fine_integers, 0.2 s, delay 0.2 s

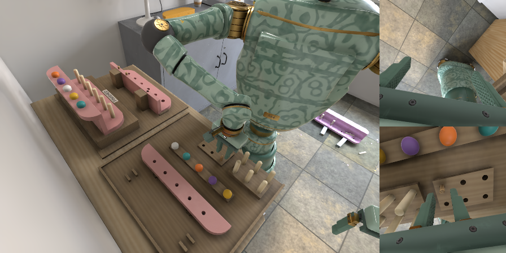R 369 -120 69, 0 0 -100, -37 -93 0, 28. L 498 278 111, 0 0 -100, 0 -100 0, 110. Base. Camera 797 -83 638, -63 -25 -74, -42 91 5
36871,-12001,6926,30831,-5864,23,2800,49801,27795,11111,-31415,-11,17,11000,0,0,0

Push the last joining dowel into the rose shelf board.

36932,-11940,6291,30870,-5856,85,2800,49792,27811,11110,-31418,-5,19,11000,0,0,1
